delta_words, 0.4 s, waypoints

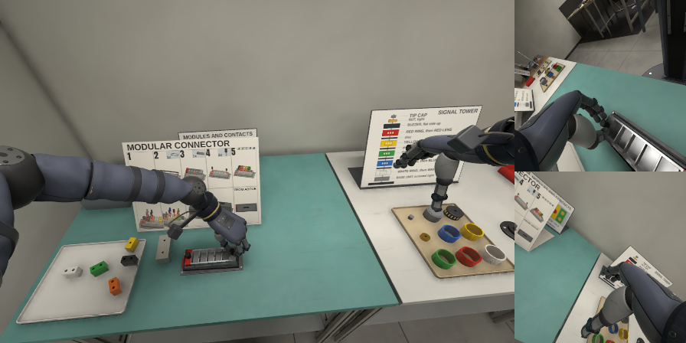R 326 318 310, 0 100 0, -10 0 99, 96, tips 15 -12 123, 21 106 124, 4 106 125, -13 107 122, -28 104 102. L -73 597 310, 0 100 0, -93 0 38, 15, tips 15 -32 124, 24 -62 125, 6 -63 126, -10 -42 58, -22 -41 52. Base. Head -6 43. Camera 654, 0 68 73, 100 0 0

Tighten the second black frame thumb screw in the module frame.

R right 0 tipaway 0 L left 1 near 1 ccw 25 open 3t500501501i500499501m500499500r500502506l501503505 B500500500
